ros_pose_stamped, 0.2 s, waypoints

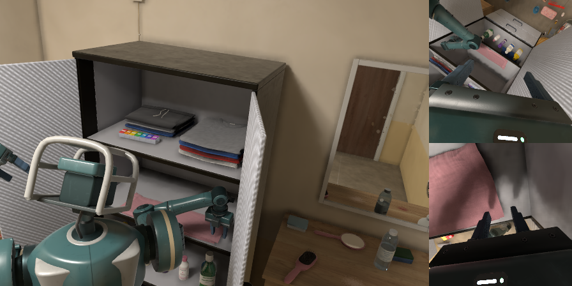R 285 -521 864, 9 -12 -99, -72 -69 2, 44. L 363 187 1212, 11 -62 -78, 61 66 -44, 110. Camera -732 6 1799, 83 -38 -41, -38 -92 8
right_pose: {position: {x: 0.2853, y: -0.5210, z: 0.8638}, orientation: {x: 0.918, y: -0.390, z: 0.065, w: 0.038}}
right_gripper: {position: 0.0440}
left_pose: {position: {x: 0.3634, y: 0.1873, z: 1.2124}, orientation: {x: 0.290, y: 0.898, z: -0.294, w: 0.155}}
left_gripper: {position: 0.1100}

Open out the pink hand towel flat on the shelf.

right_pose: {position: {x: 0.2851, y: -0.5200, z: 0.8430}, orientation: {x: 0.920, y: -0.392, z: -0.005, w: 0.025}}
left_pose: {position: {x: 0.3636, y: 0.1874, z: 1.2126}, orientation: {x: 0.290, y: 0.897, z: -0.294, w: 0.155}}
